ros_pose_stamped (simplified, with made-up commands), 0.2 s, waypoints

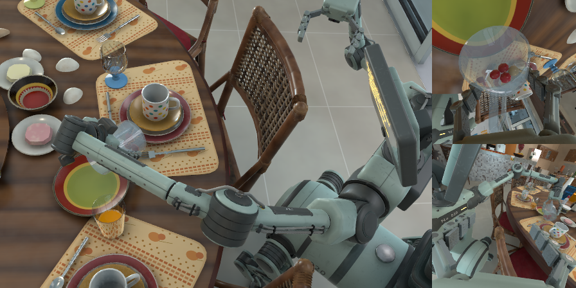R 371 -72 250, -31 90 -30, 95 32 -2, 116. L 609 403 86, 12 -60 -79, 99 -2 17, 89. Camera 102 805 980, 30 -50 -81, -76 -64 11
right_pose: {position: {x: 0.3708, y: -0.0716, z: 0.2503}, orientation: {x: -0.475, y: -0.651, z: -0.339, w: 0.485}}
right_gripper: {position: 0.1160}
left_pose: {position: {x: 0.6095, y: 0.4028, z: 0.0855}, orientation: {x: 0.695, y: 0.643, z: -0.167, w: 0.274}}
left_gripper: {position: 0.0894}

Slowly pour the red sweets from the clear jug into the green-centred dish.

right_pose: {position: {x: 0.3706, y: -0.0716, z: 0.2504}, orientation: {x: -0.475, y: -0.651, z: -0.339, w: 0.485}}
left_pose: {position: {x: 0.6092, y: 0.4032, z: 0.0863}, orientation: {x: 0.696, y: 0.643, z: -0.166, w: 0.274}}
left_gripper: {position: 0.0800}
